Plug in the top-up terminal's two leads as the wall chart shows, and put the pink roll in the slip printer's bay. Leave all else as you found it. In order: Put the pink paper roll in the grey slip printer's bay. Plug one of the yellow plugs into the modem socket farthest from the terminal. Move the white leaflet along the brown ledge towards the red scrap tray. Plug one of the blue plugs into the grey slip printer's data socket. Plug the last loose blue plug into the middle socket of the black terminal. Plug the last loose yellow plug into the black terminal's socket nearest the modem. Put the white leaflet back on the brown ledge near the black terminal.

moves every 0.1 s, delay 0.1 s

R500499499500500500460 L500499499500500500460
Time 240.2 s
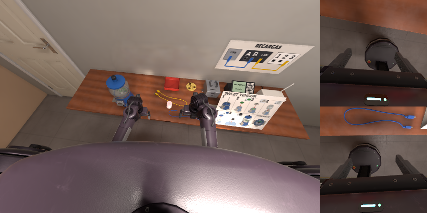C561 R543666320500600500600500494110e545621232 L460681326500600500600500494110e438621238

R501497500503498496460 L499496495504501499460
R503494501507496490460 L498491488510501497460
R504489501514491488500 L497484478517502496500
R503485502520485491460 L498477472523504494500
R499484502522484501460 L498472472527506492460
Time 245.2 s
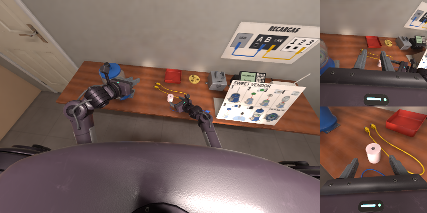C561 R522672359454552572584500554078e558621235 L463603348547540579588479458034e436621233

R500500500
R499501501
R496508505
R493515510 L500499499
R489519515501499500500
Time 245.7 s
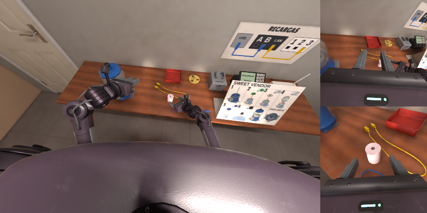C561 R521675361454552572584500554078e558621237 L463603348547540579588479458034e436621233

R487519518
R489516517
R491511513
R496505506
hold
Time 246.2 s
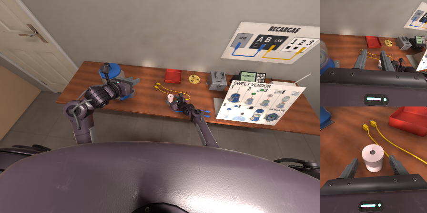C561 R515683370453551572584500555078e555620249 L463603348547540579588479458034e436621233

R500499499
R500499499500500499460
R500499499500500499460
R500500499500500500460
hold
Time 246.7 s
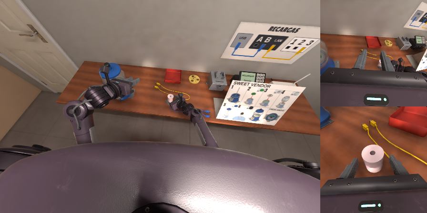C561 R515683370453552572584499555074e554620250 L463603348547540579588479458034e436621233

R500499499500500500460
R500499499500500500460
R500499499500500500490
R500499499500500500490
R500499499500500500490
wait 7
R501498498
hold
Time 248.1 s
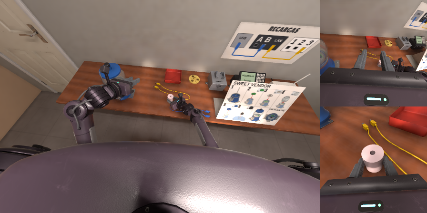C561 R515684370453552572584500555046e554620250 L463603348547540579588479458034e436621233

hold
hold
R500487499
R501475499500500499500
R505468497499500493500
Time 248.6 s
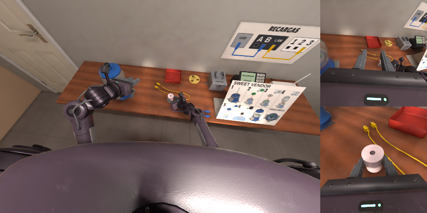C561 R515680370454552572584499555046e554620248 L463603348547540579588479458034e436621233

R510466495497499485500
R514473492495497477500
R518483490494497472500e514499499
R522489489494497471500
R523491488493497470500
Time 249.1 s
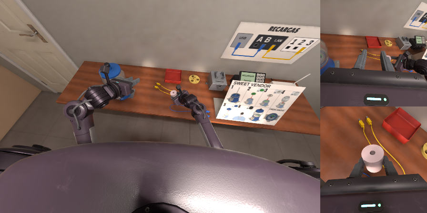C561 R523666366475571565576473559046e560620244 L463603348547540579588479458034e436621233

R524491488492497469500
R525490487492496469500
R528488486492496470500
R530486485492496470500
R533484484491496470500
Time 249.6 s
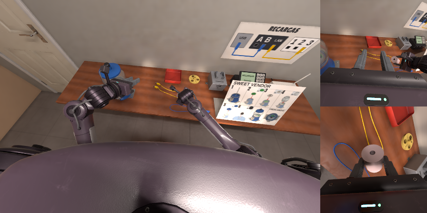C561 R536660359516583554547446570046e577614253 L463603348547540579588479458034e436621233

R537482483490496471500
R540479481490495473500
R539478480490494476500
R533481482492495483500
R525485487495496490500
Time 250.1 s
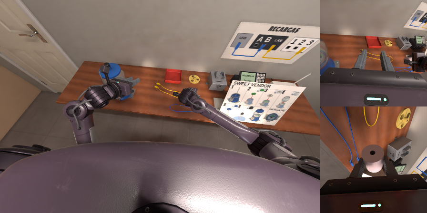C561 R554651350549575544513444582046e593601264 L463603348547540579588479458034e436621233

R514492493498498495500
hold
R500499500
hold
hold
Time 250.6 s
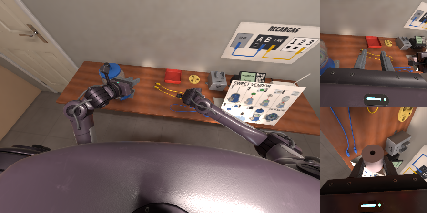C561 R561647347554572542505447584046e597599262 L463603348547540579588479458034e436621233

B505498499
B513493498
B522488497
B530484495
B538481494
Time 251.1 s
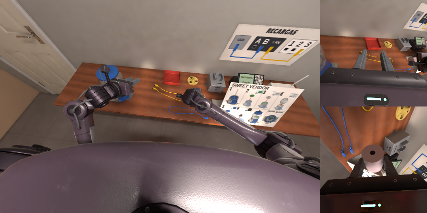C561 R561647348555572543505446584046e597599262 L463603349547540579588479458034e436621233

B543478493
B547475493
B550474492
B550474492
B549474492
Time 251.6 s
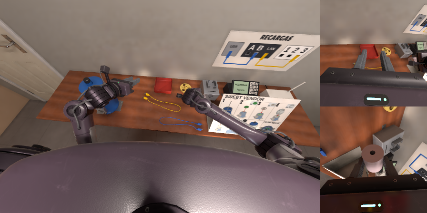C561 R561647347554572543505446584046e595599260 L463603348547540579588479458034e434621231

B546475493
B542478494
B537481494
B530485495
B521489497
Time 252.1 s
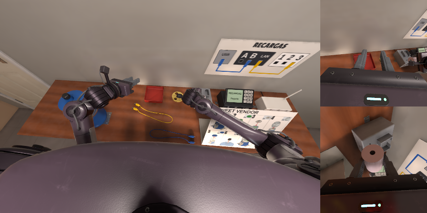C561 R561648346554573542506447584046e596599259 L463603347547540579589479458034e434620230

B512494498
hold
hold
hold
hold
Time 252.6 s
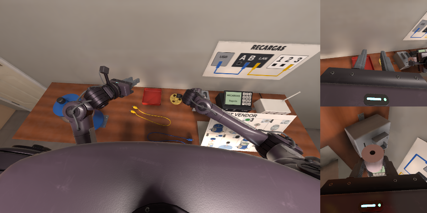C561 R561647346554572543505446584046e597599261 L463603347547540579588479458034e436620232

hold
hold
hold
hold
hold
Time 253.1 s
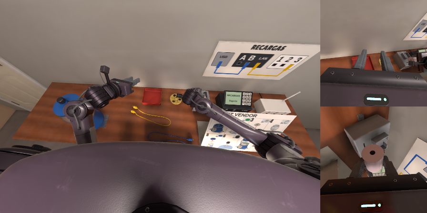C561 R561647347554572542505446584046e597599262 L463603348547540579588479458034e436621233

hold
R503488505497500500500
R508477512493500500500
R514474519487500501500
R519480525483500501500
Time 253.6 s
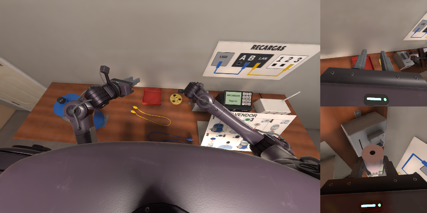C561 R564641351554576537505454588046e594602261 L463603348547540579588479458034e436621233

R521502527481500500500
R520522526483500500500
R514529519488500501500
R509525511492499501500
R504514504
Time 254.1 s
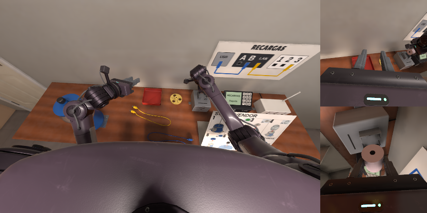C561 R573648363552585511506483598046e578606271 L463603348547540579588479458034e436621233

R501503500500500499500
R500499499
hold
R500500500
R502504500
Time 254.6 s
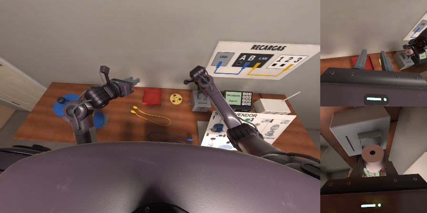C561 R574650364553584510506484599046e577605273 L463603348547540579588479458034e436621233

R504508501
R504511500
R501512499500500501500
R499513498
R499512499
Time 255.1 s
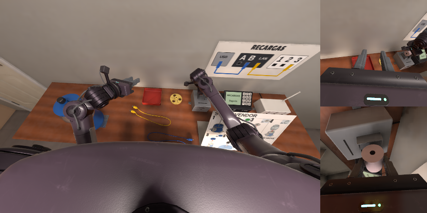C561 R575656365552585510506485599046e576605273 L463603348547540579588479458034e436621233

R500510499
R500509499
R500508499
R500505499
R500502499
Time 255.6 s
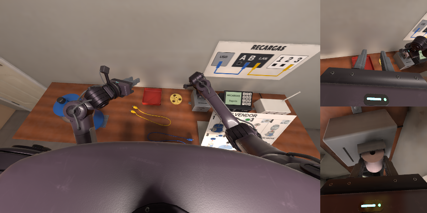C561 R575662365552585510506485599046e575605274 L463603348547540579588479458034e436621233

hold
hold
R500499499500500500516
hold
hold
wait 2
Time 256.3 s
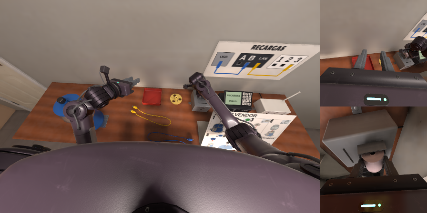C561 R575663365552585510506485599055e575605274 L463603348547540579588479458034e436621233

hold
R500498499 L499501499499499500494
R500488499 L497508500496496499500
R500476498501499500472 L494516501492491498500
R498466495503494500500 L491526503488486497500
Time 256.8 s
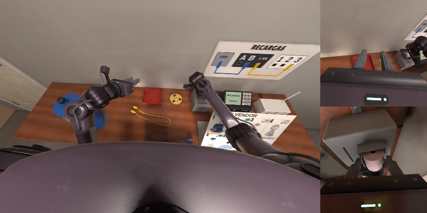C561 R575662365552585510506485599062e576605274 L463604348546541579589478460034e437621232

R497460493506488500500 L489534503484482497500
R496462490510482500500 L487539503481480496500
R494467487513476501500 L486542502480478495500
R492469485514473501500 L485544502479477496500
R490469485514473500500 L485544501479477496500
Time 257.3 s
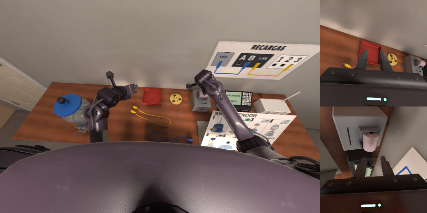C561 R573641361545582536479470593034e586608259 L456624351522564574593464503028e443620228

R489468486514473500500 L485543502479477496500
R489468485514473501500e506502451 L485543502479477496500
R489468484514473501500e497504451 L486542501479477496500
R489468484515474501500e497501457 L487542500479478495500
R489468483515474501500e503494464 L488541500480478495500
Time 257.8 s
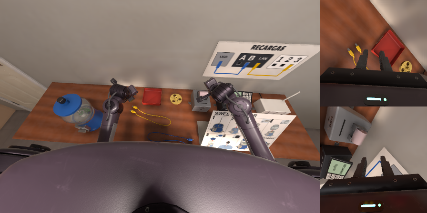C561 R568624353514567573438448559034e592609232 L448649352502589546577469556028e433621239

R489468482514473501500e509488469 L489540500480478496500
R488470482513475501500 L489538500480479496500
R489473483512477501500 L491534500482481496500
R491477486510481500500 L494526499486485497500
R493483489507487500500 L494518499491489498500
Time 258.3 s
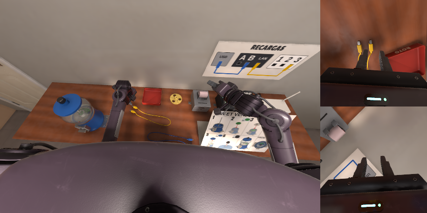C561 R562607343474545585422438509034e596603215 L443671352499600509545493589028e438619257

R496491494504493501500 L496509499495494499500
R498497497 L498502499
R499499499
hold
hold
